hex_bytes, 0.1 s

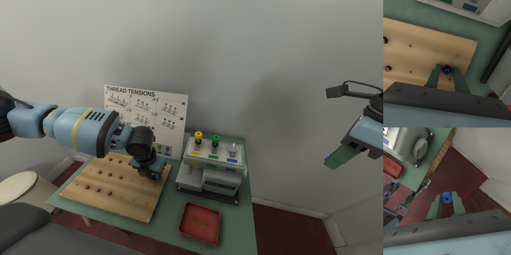R 334 253 173, 0 100 1, 82 0 58, 25. L -152 490 256, 0 100 0, 97 0 -23, 31. Base. Head 13 41. Camera 504, 0 66 75, 100 0 0

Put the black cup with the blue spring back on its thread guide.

800800800800800800D51800800800800800800D3A800800800800800
